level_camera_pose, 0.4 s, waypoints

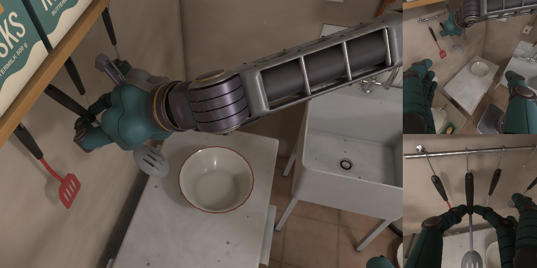R -249 551 448, -77 53 36, 42 0 91, 12, tips 0 -21 231, 37 127 231, 0 20 234, -37 127 231. L 116 449 57, -35 48 81, 93 4 37, 202, tips 0 120 232, 37 -117 234, 0 -117 234, -37 -117 234. Camera 1262, -2 81 59, 100 2 0
R438638362423553536542500591012t500500500i500500500m500500500r500500500 L529612264465548581593504537202t500500500i500500500m500500500r500500500

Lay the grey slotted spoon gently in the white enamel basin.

R439636361423553536543500591000t500519492i500498501m500471487r500498501 L529612264465548581593504538202
